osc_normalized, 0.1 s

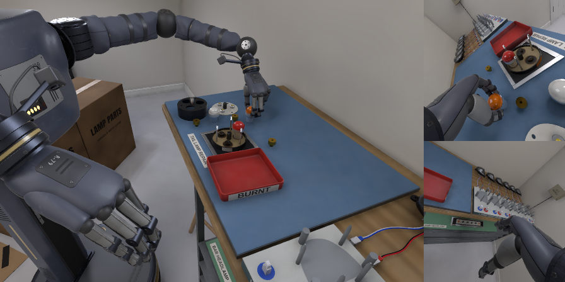R 431 -262 208, 0 0 -100, 100 0 0, 96, tips 15 -12 123, 21 106 124, 4 106 125, -13 107 122, -28 104 102. L 601 362 60, 0 0 -100, -51 86 0, 32, tips 15 -22 124, 24 -69 125, 6 -70 125, -11 -43 56, -22 -42 51. Base. Camera 595 -431 497, -14 79 -59, 98 18 1

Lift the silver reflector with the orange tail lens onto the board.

[0.000, 0.000, 0.000, 0.000, 0.000, 0.000, -1.00, 0.000, 0.000, 0.000, 0.000, 0.000, 0.000, 0.000, 0.000, 0.000, 0.000, 0.000, 0.000, 0.000, 0.000, 0.000, -0.002, 0.000, -0.003, 0.000, 0.000, 0.000, 0.64, 0.000, 0.000, 0.000, 0.000, 0.000, 0.000, 0.000, 0.000, 0.000, 0.000, 0.000, 0.000, 0.000, 0.000, 0.000, 0.000, 0.000, 0.000]
